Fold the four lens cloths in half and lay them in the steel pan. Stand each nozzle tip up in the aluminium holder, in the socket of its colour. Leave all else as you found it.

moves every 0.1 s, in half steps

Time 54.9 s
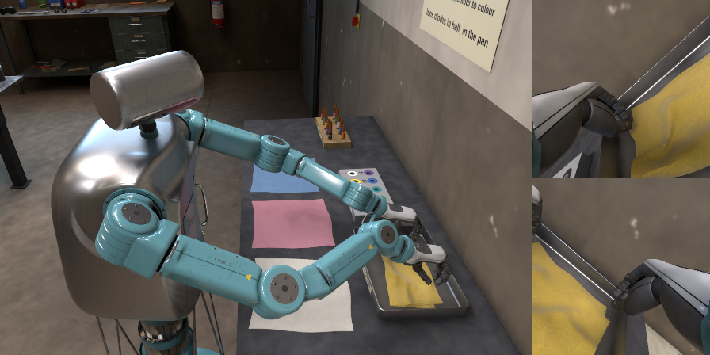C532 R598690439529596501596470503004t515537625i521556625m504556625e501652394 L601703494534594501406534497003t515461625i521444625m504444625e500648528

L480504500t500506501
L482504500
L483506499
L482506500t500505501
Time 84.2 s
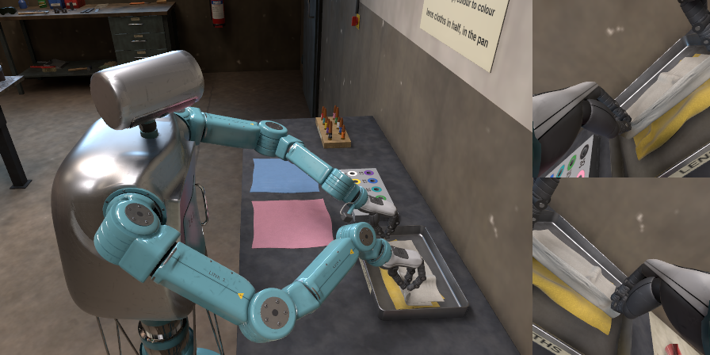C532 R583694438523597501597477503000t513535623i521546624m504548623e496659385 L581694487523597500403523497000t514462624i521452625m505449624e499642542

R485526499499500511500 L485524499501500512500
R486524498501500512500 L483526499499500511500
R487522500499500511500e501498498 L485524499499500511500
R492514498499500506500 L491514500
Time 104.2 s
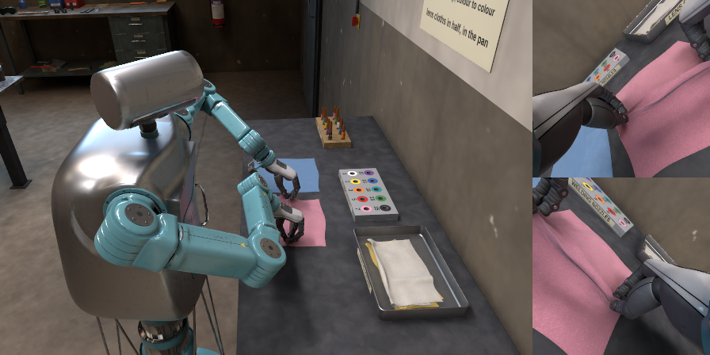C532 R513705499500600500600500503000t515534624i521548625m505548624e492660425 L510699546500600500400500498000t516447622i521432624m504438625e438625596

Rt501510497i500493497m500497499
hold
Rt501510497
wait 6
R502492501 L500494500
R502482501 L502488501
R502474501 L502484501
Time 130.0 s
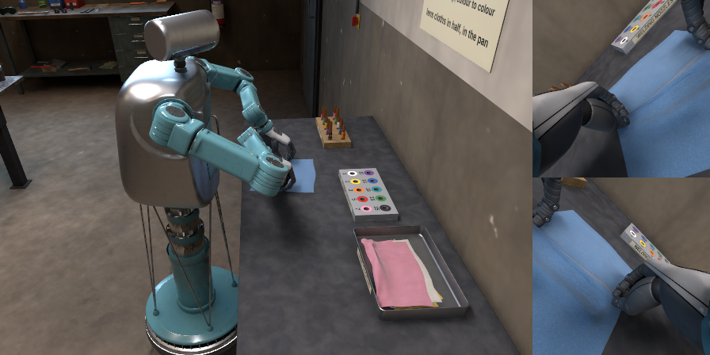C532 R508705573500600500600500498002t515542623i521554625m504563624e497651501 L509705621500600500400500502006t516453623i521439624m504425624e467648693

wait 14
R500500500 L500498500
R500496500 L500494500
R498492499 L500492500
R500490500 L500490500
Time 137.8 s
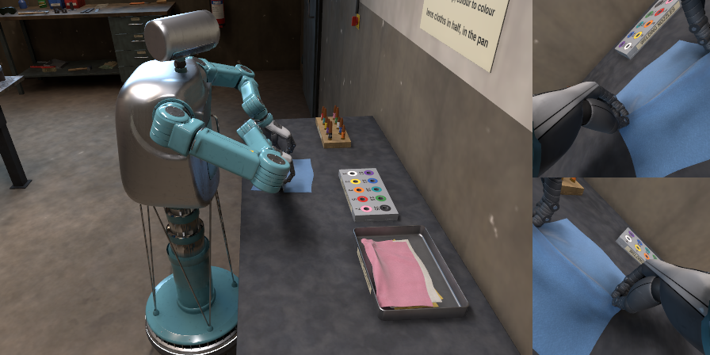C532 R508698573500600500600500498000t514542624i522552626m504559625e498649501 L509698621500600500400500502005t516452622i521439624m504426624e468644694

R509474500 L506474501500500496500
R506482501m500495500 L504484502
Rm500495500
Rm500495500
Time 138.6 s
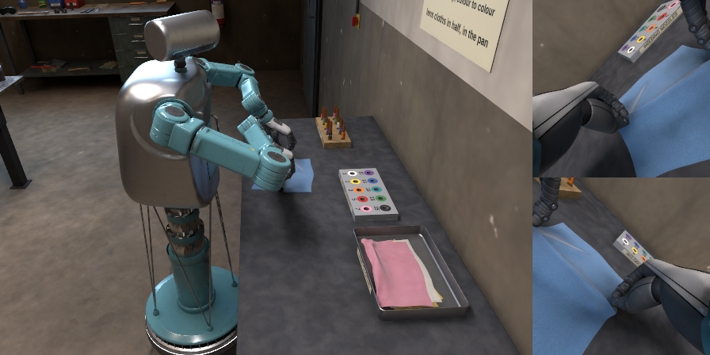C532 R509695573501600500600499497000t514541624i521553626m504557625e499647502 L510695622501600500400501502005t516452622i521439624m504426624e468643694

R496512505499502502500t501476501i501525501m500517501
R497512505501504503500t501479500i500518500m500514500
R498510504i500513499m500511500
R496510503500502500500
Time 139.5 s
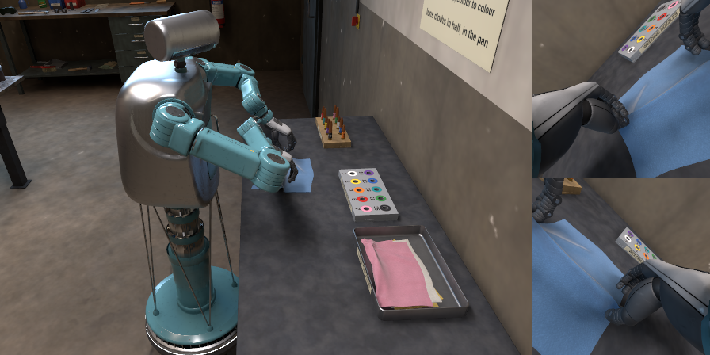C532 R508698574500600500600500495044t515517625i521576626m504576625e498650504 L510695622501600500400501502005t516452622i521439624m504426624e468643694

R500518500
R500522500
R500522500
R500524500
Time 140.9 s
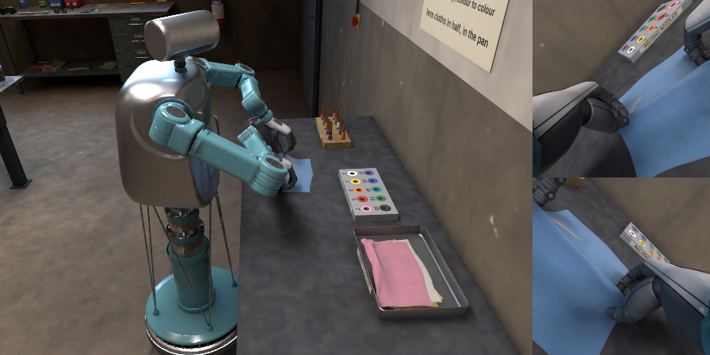C532 R508705574500600500600500495033t515522625i521570626m504571625e497653503 L510695622501600500400501502005t516452622i521439624m504426624e468643694

Rt500505500i500494500m500495500
Rt500506500i500494500m500495500
Rt500506500i500494500m500494500
Rt500507500i500494500m500494500
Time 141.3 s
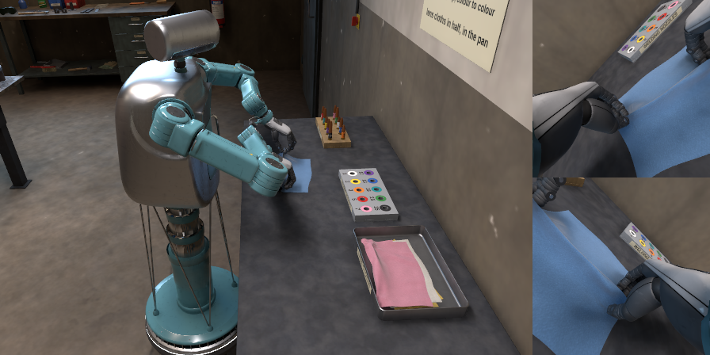C532 R508705574500600500600500495023t515526625i521563626m504565626e497653503 L509695622501600500400501502005t516452622i521439624m504426624e468643694

Rt500508499i500493499m500494499
Rt500509499i500493500m500494500
Rt500508499i500494500m500495500
Rt500505499i500495500m500495500
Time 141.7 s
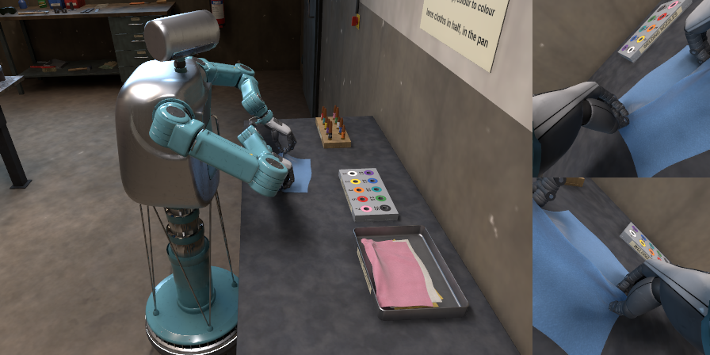C532 R508705574500600500600500495009t515533625i521555626m504558626e497653503 L510695622501600500400501502005t516452622i521439624m504426624e468643694

Rt500500499i500493499m500495499
Ri500493499m500495500
Rt500498500i500493498m500495500
Rm500496500
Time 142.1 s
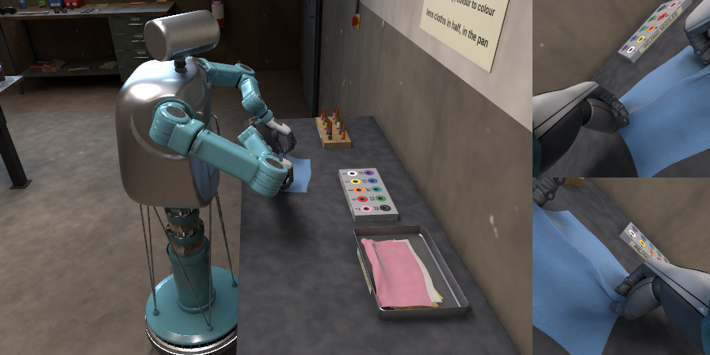C532 R508705574500600500600500495003t515532624i522548625m504552626e497653503 L510695622501600500400501502005t516452622i521439624m504426624e468643694

Rm500495500
Rt500501500i499500500m500497500
Rt500505499m500499499
Rt501510498i499497499m500498498
Rt501512497i499494498m500497498
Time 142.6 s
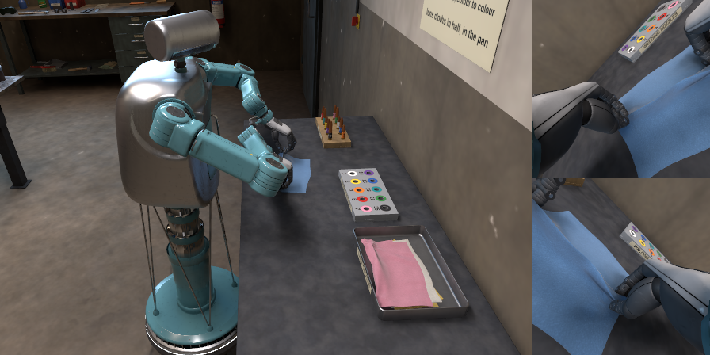C532 R508705574500600500600500495000t515534624i521548625m504550625e497653503 L510695622501600500400501502005t516452622i521439624m504426624e468643694

hold
R500500500i499493497
Rt501511497i499493497m500497499
hold
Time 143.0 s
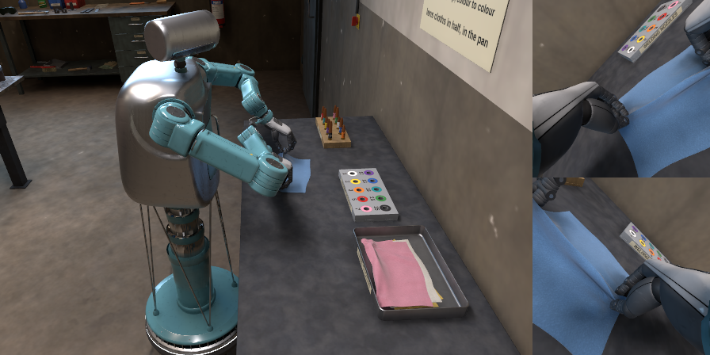C532 R508705574500600500600500495000t515535624i520549625m504549625e497653503 L510695622501600500400501502005t516452622i521439624m504426624e468643694

Ri500492497
R500500500
hold
Rt501511497m500496499
hold
Ri498492497
Rt501512496
Rm501496498
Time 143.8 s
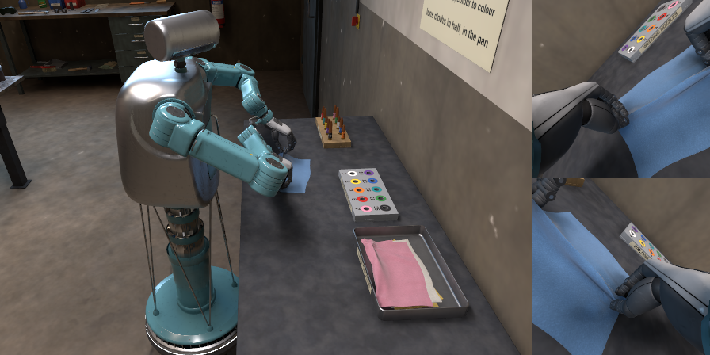C532 R508705574500600500600500495000t515535624i521548625m504548625e497653504 L510695622501600500400501502005t516452622i521439624m504426624e468643694

Ri499491496
hold
hold
hold
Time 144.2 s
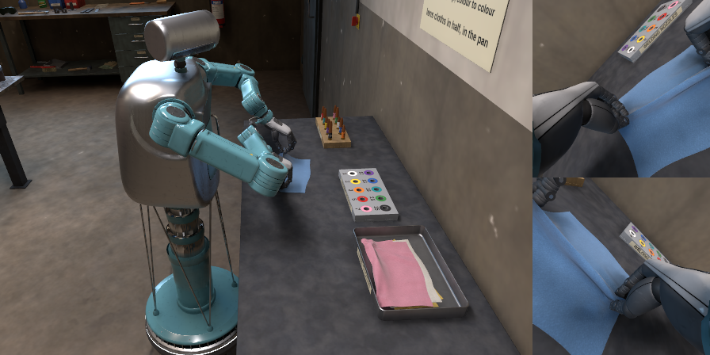C532 R508705574500600500600500495000t515534624i520547624m505547625e497653504 L510695622501600500400501502005t516452622i521439624m504426624e468643694

R502486501 L500496500
R503474499501500498500e508484502 L502494501
R504468500e511480501 L502492501
R504468500 L503492499
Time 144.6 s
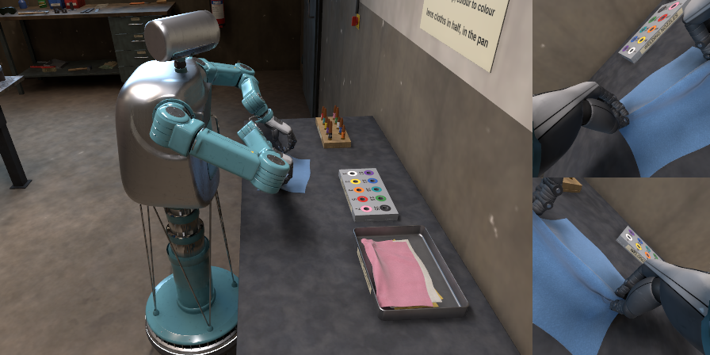C532 R509700574501600500600499495000t514534624i520547624m505547625e498650503 L510694622501600500400501502005t516452622i521439624m504426624e469643694

R503466499 L503492499
R505464498499500497500 L503490499
R510460498 L506478501501500498500
R515452501500498496500 L508466502500500496500
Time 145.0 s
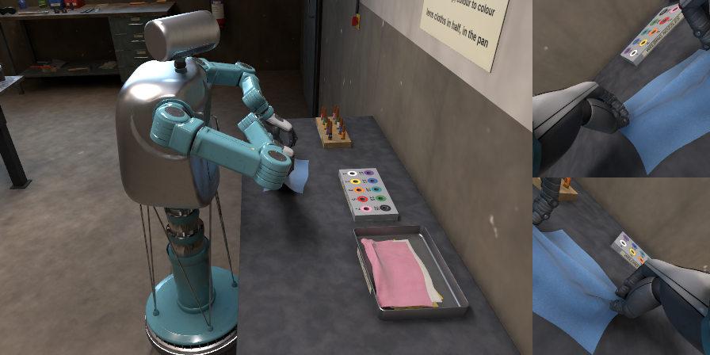C532 R510692574502600500600498495000t514534624i520547624m505547625e499647504 L511690622502600500400502502005t516452622i521439624m504426624e469642694

R518448500500496496500e512464497 L511460501500500496500
R518450500500494496500e515450496 L511460501500500496500
R522454499500496496500e515444496 L517460501500500496500
R526458501500498496500e511456496 L520462500500498496500
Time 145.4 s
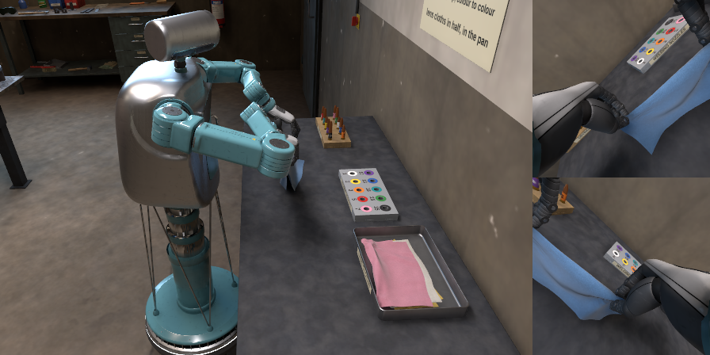C532 R515681574506600500600494498000t514534624i520547624m505547625e502638503 L514681622506600500400506502005t516452622i521439624m504426624e471638695

R529460500500498496500e506468496 L522460499500498496500
R529462500500498496500e504474495 L522460499500498496500
R529462500500498496500 L523462502501498494500
R530462501501498494500 L523462502
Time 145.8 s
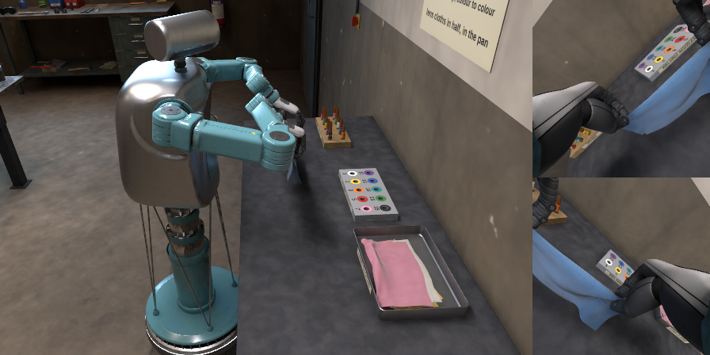C532 R521673574509600500600491500000t514534624i520547624m505547625e504631502 L519673622510600500400510501005t516452622i521439624m504426624e473635694

R530466501 L523466502500498496500
R533468500500498496500 L526468501501498494500
R535468501501498494500 L529470500500496496500
R535468501501496494500 L529468500500496496500
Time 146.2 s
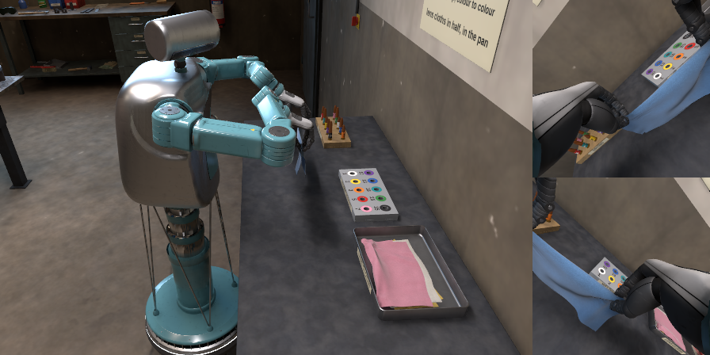C532 R529666574513599500599487501000t514534624i520547624m505547625e504627501 L525666622513599500401513498005t516452622i521439624m504426624e476632693

R535470501500496496500 L528468502500496496500
R530472501500496496500 L524472500500498496500
R520482500 L515482501
L504494500501500498500
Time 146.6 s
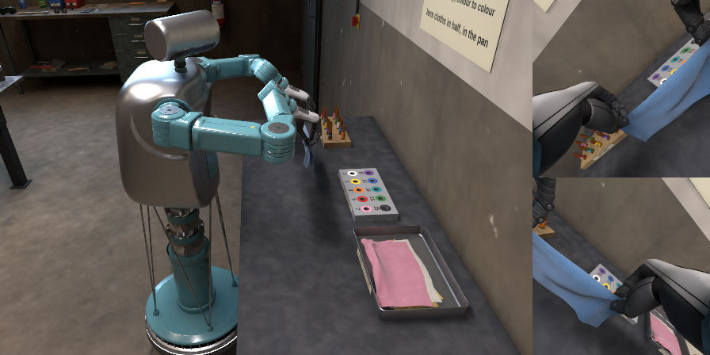C532 R534661574515599500599485503000t514534624i520547624m505547625e504624500 L529661622515599500401515497005t516452622i521439624m504426624e478630691

hold
hold
hold
hold
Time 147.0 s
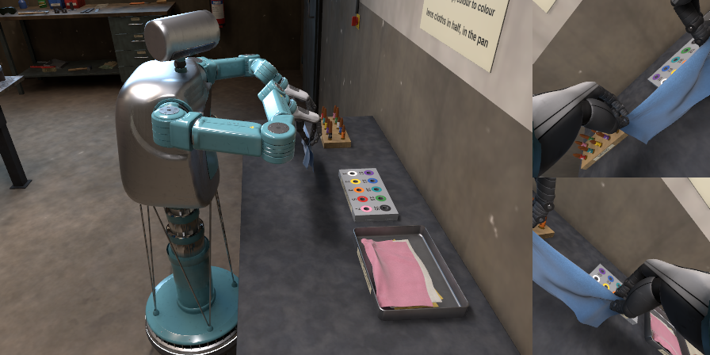C532 R534661574516599500599484503000t514534624i520547624m505547625e504624500 L529661622515599501401515497005t516452622i521439624m504426624e478630691

hold
hold
hold
hold
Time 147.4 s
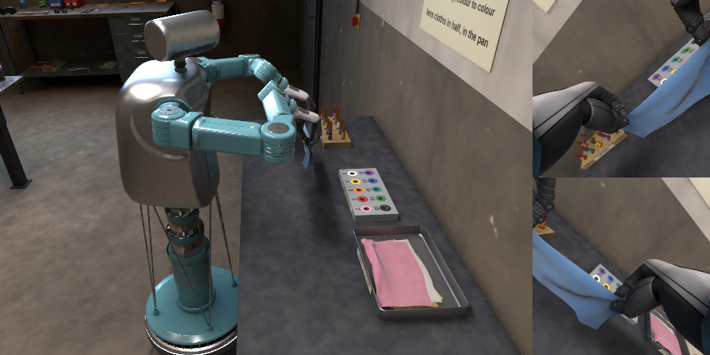C532 R534661574516599500599484503000t514534624i520547624m505547625e504624500 L529661622515599501401515497005t516452622i521439624m504426624e478630691

hold
hold
hold
hold
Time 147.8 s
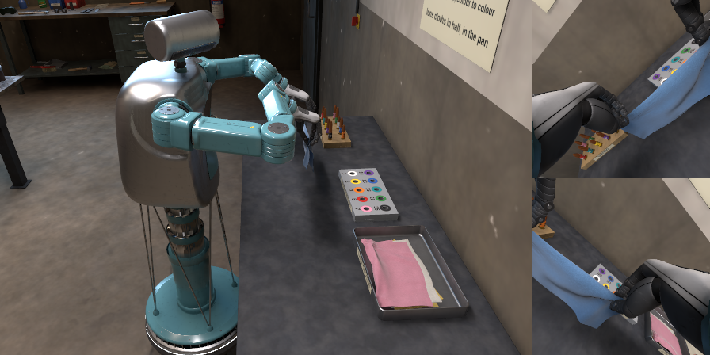C532 R534661574516599500599484503000t514534624i520547624m505547625e504624500 L529661622515599501401515497005t516452622i521439624m504426624e478630691

hold
hold
hold
hold
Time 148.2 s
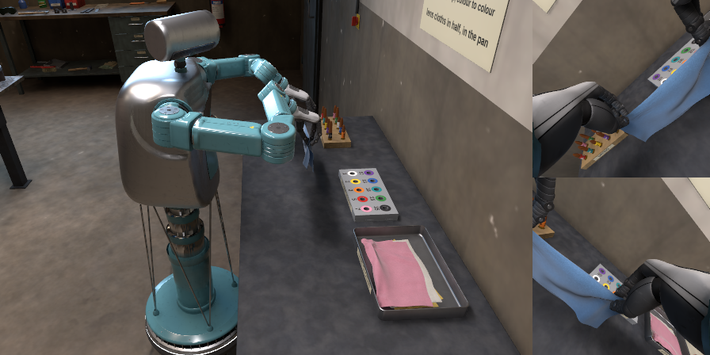C532 R534661574516599500599484503000t514534624i520547624m505547625e504624500 L529661622515599501401516497005t516452622i521439624m504426624e478630691

hold
hold
hold
hold
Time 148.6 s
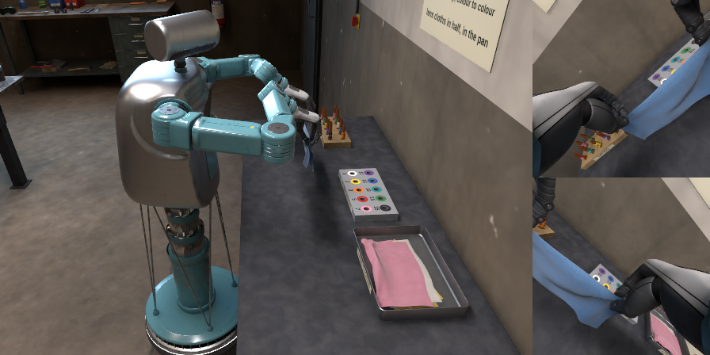C532 R534661574516599500599484503000t514534624i520547624m505547625e504624500 L529661622515599501401516497005t516452622i521439624m504426624e478630691

hold
hold
hold
hold
hold
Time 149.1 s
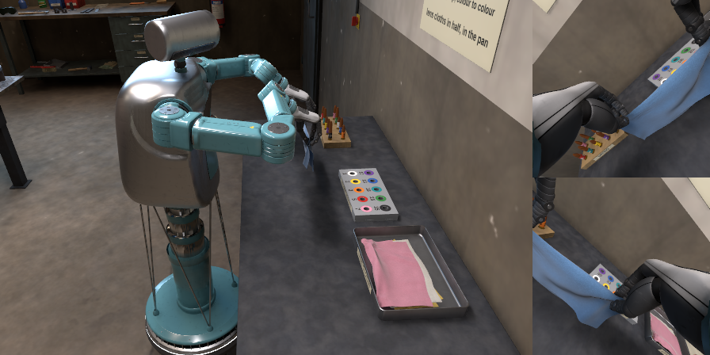C532 R534661574516599500599484503000t514534624i520547624m505547625e504624500 L529661622515599501401516497005t516452622i521439624m504426624e478630691

hold
B500495500
B500486500
B500477500
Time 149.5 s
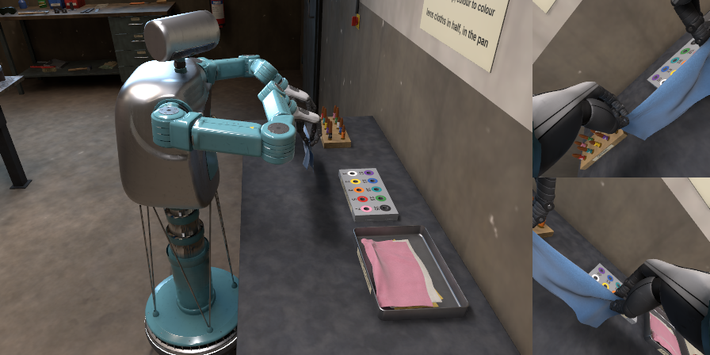C532 R534661572516599500599484503000t514534624i520547624m505547625e504624497 L529661620515599500401516497005t516452622i521439624m504426624e478630689

B500468500
B500460500
B500453501
B500447501
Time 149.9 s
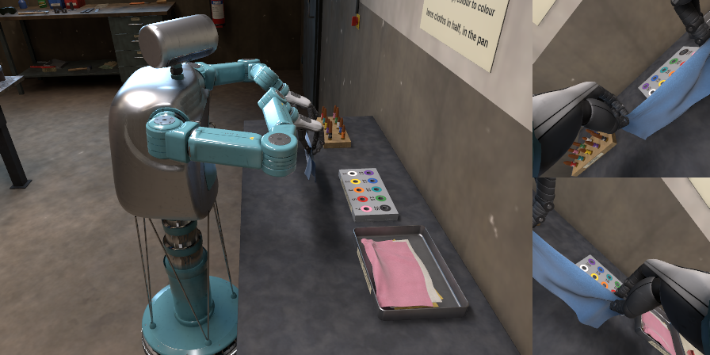C532 R534661555516599500599484503000t514534624i520547624m505547625e504624480 L529661603515599500401515497005t516452622i521439624m504426624e478630672

B500442501
B500438500
B500435500
B500433501
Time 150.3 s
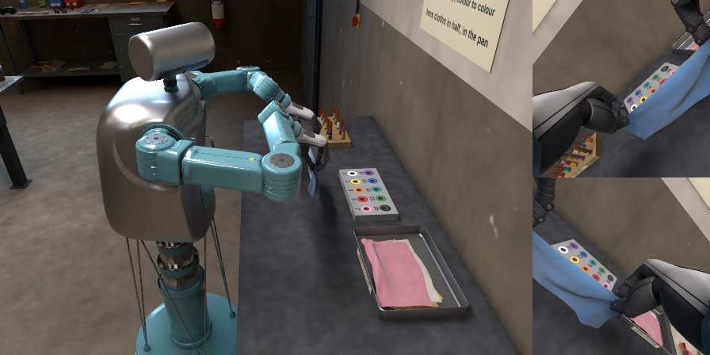C532 R535661527516599500599484503000t514534624i520547624m505547625e505624453 L530661575515599501401516497005t516452622i521439624m504426624e478630644

B500432501
B500433500
B500435500
B500438501
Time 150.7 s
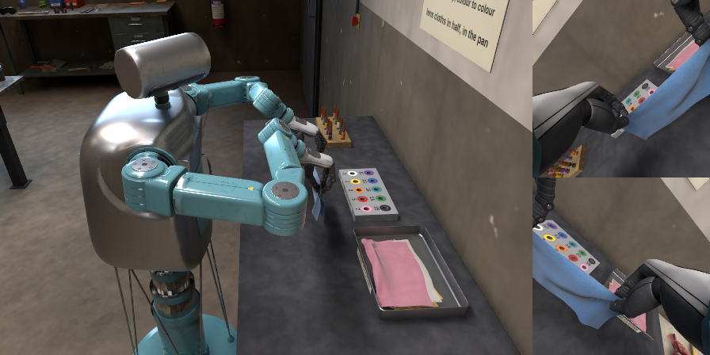C532 R536661497516599501599484504000t514534624i520547624m505547625e506624423 L531661545515599501401516497005t516452622i521439624m504426624e479630614

B500442501
B500447500
L501500503 B500454500
B500461500
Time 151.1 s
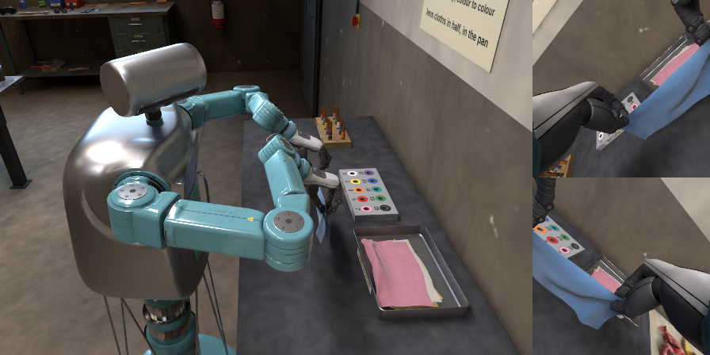C532 R536661473516599501599484504000t514534624i520547624m505547625e507624399 L531661521515599501401516497005t516452622i521439624m504426624e479630590

B500469500
B500477501
B500486501
B500494500
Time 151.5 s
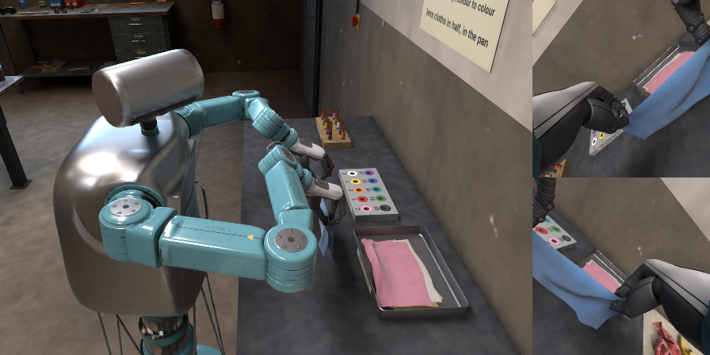C532 R537661462516599501599484504000t514534624i520547624m505547625e507624388 L531661511515599501401516496005t516452622i521439624m504426624e479630580

hold
hold
hold
hold
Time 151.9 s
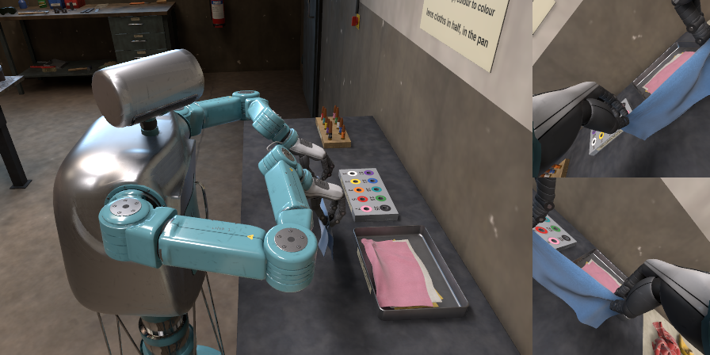C532 R536661463516599501599484504000t514534624i520547624m505547625e507624388 L531661511515599501401516496005t516452622i521439624m504426624e479630580

hold
R515496492501500498500 L515496492501500498500
R530492483500500496500 L530492483500500496500
R538490476500500496500 L537490478501500494500
